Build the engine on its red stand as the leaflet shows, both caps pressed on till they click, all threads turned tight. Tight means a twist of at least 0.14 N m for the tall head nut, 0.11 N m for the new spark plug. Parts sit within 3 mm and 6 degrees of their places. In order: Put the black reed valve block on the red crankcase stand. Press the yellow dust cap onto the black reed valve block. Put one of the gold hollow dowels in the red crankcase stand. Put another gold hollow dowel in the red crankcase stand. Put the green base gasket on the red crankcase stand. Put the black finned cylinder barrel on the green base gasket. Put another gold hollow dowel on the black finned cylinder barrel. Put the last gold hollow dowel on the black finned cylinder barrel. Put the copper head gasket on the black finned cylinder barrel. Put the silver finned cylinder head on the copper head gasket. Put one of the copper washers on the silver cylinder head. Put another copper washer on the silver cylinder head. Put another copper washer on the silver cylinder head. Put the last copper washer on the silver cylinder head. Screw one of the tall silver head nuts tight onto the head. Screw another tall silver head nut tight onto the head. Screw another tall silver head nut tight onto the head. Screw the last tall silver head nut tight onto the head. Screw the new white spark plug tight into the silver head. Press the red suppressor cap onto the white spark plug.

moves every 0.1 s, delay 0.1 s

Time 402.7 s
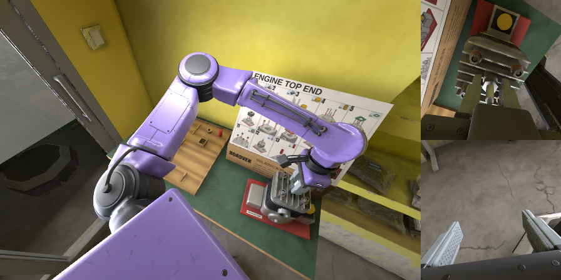C550 R523755148439557445432500574094e579642177 L571619298500600500488500401031e498551337 E548550

L500499500500442500500
L500500500500459500500
L500500500500477500500
hold
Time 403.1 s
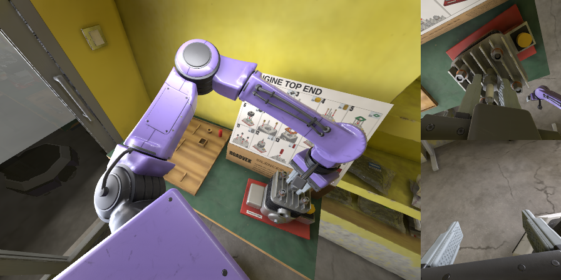C550 R523755148439557445432500574094e579642177 L571619298500600500548500412031e498543334 E548550

hold
hold
hold
L499500500500500500470
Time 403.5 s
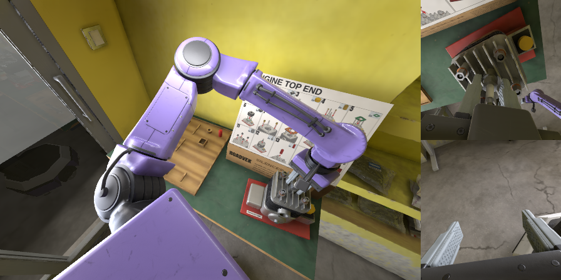C550 R523755148439557445432500574094e579642177 L571619298500600500552500415031e498542333 E548550

hold
hold
hold
L500500500500506500500
L500500500500518500500e499510506
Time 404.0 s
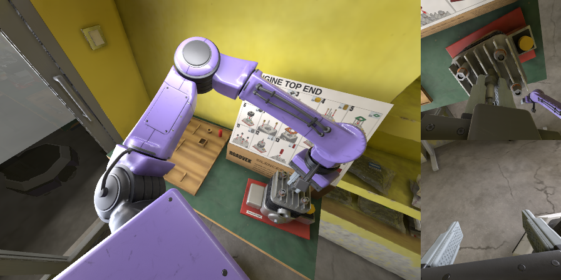C550 R523755148439557445432500574094e578642177 L571619298500600500553500415020e497542333 E548550

L500500500500535500500
L500500500499553500500e499523513
L500500500499566500500
L500500500500573500500e500530514
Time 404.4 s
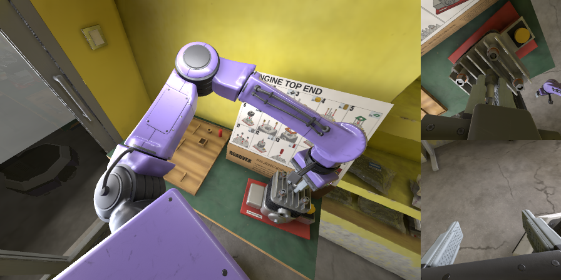C550 R523754148439557445432500574094e579642177 L571619298500600500524500403020e497546335 E548550

L500500500500576500500
L500500500500577500500e501532511
L500500500500577500500
L500500500500577500500e501531508
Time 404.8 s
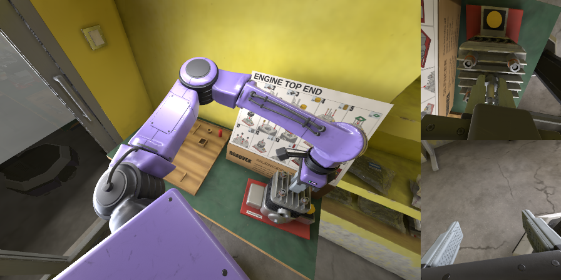C550 R523755148439557445432500574094e578642177 L571619298500600500445500416020e498555339 E548550

L500500500500577500500
L500500500500577500500e502529505
L500500500500577500500e502529504
L500500500500577500500
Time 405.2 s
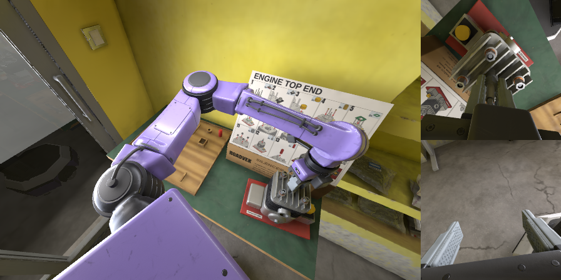C550 R523754148439557445432500574094e579642177 L571619298500600500401500487020e498564341 E548550

L500500500500577500500e504531501
L500500500500577500500
L500500500500578500500e505531498
L500500500500578500500
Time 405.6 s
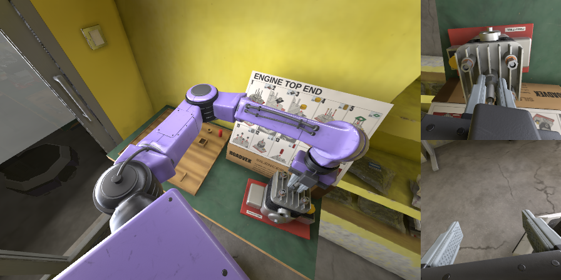C550 R523755148439557445432500574094e579642177 L570619298500600500425500566020e499574342 E548550

L500500500500577500500e503530497
L500500500500577500500
L500500500500571500500e505528494
L500500500500560500500
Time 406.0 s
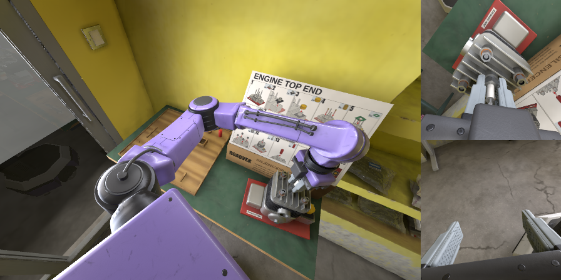C550 R523755148439557445432500574094e579642177 L570619298500600500501500600020e500583341 E548550

L500500500500542500500
L500500500500524500500
hold
hold
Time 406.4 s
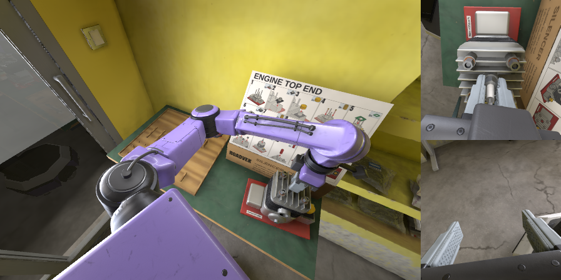C550 R523754148439557445432500574094e579642177 L571619299500600500553500585020e501588340 E548550

hold
hold
L500500500500501500500
L500500500500500500512
hold
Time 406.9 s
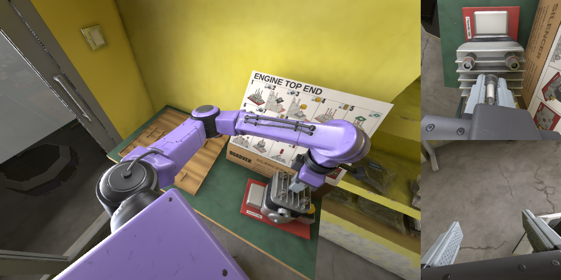C550 R523754148439557445432500574094e579642177 L571619299500600500554500584025e502588340 E548550

hold
L500500500500500500500
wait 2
L500492500
L500482500
L499463500e503472502
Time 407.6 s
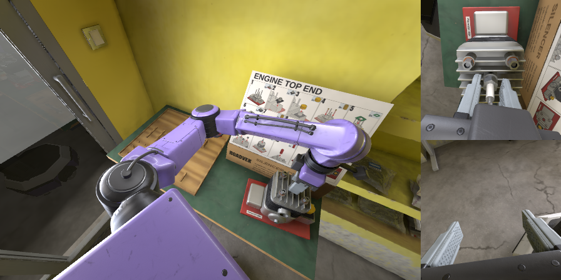C550 R523754148439557445432500574094e579642177 L571618298500600500553500584032e502588340 E548550

L498448501500499500500e504459502
L492444506500496500500e496456504
L483452512500491500500
L468474523500484500500
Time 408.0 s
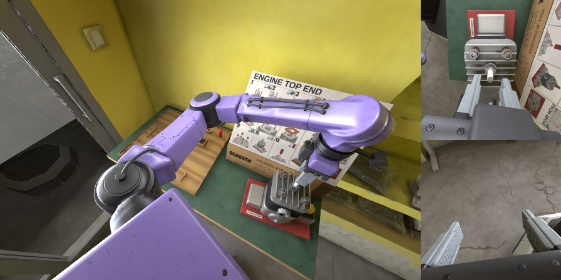C550 R523755149439557445432500574094e578642177 L569603299500600500552500586032e502577340 E548550

L455495534500478500500
L444513543500472500500e431505524
L438523547500469500500e423512520
L435528549500467501500e416517515
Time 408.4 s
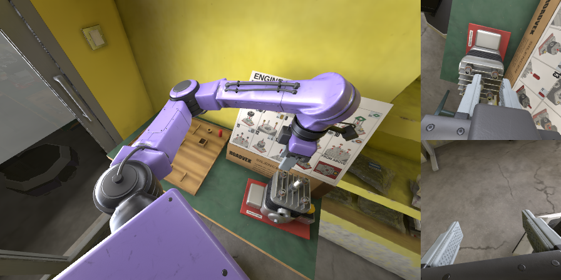C550 R523755148439557445432500574094e579642177 L556601310501600500530500596032e488572346 E548550

L434530549500467501500
L433530550500466501500
L432531550500466501500
L432531550500466501500
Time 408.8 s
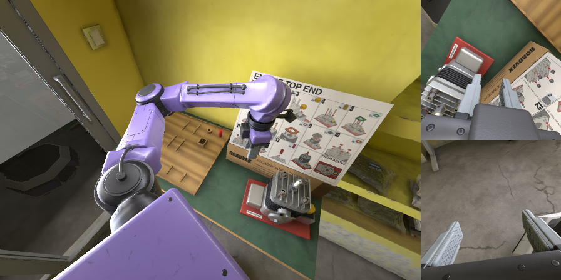C550 R523755148439557445432500574094e579642177 L535610326501600500493500600032e461577350 E548550

L432531550500466501500
L433530550500466501500
L434529550500467501503
L439529551500467501500
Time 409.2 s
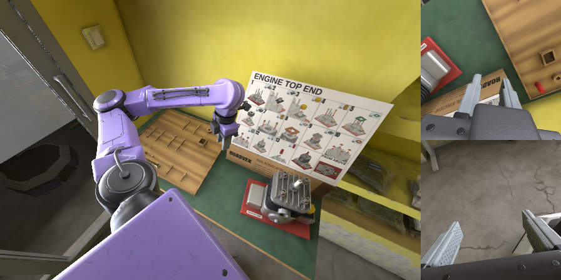C550 R523755148439557445432500574094e579642177 L514620342501600500457501590032e433577342 E548550

L448529552500467501500
L468529555501467501500
L490530559501466500500
L514530563501466500500
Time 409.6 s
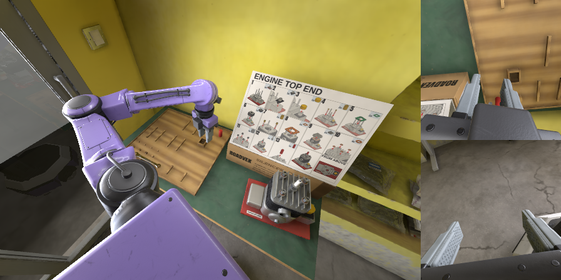C550 R523755149439557445432500574094e579642177 L499629359500600499427501568035e419575332 E548550

L532530566501467500500
L543529566500467500500e557522533
L546527564501469500500e563525531
L541524554501473500500e556521523
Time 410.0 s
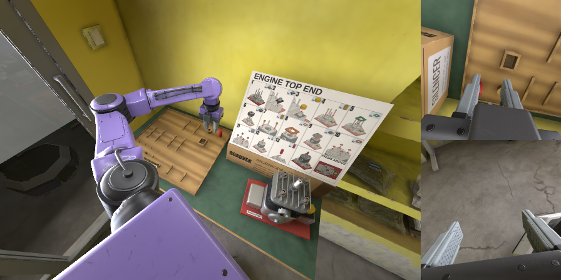C550 R523755148439557445432500574094e579642177 L507639380500600499407500537035e430579340 E548550

L533521543501478500500e548517516
L523522528501485500500
L514524516
L508520507
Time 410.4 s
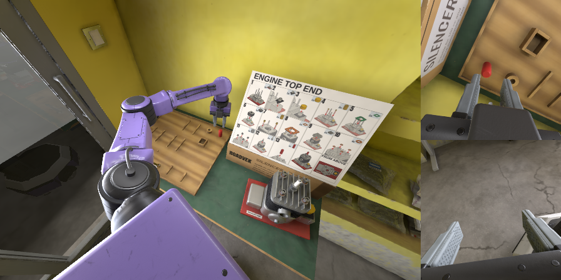C550 R523755148439557445432500574094e579642177 L516646393499600499401500514035e446585346 E548550

L504512502501499499500
L504506501
hold
hold
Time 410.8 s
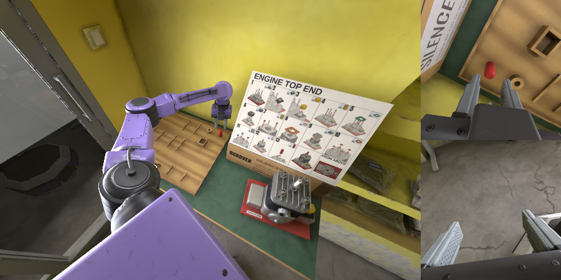C550 R523755148439557445432500574094e579642177 L518650395501600501401501512035e449587347 E548550

L501500499
L501505499
L502514498498502501500
L502520497
L502521498
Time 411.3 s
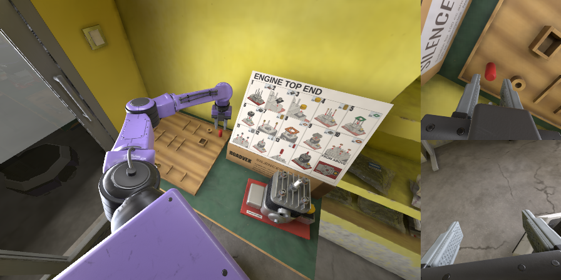C550 R523755149439557445432500574094e579642177 L518652395501600501401501512035e449587347 E548550

L501521499
L500522500
L500522500
L500518500
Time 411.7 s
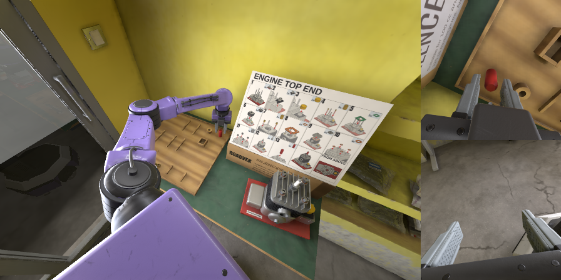C550 R523755149439557445432500574094e579642177 L518659394500600501401500513035e450589347 E548550

L501512500
hold
hold
hold
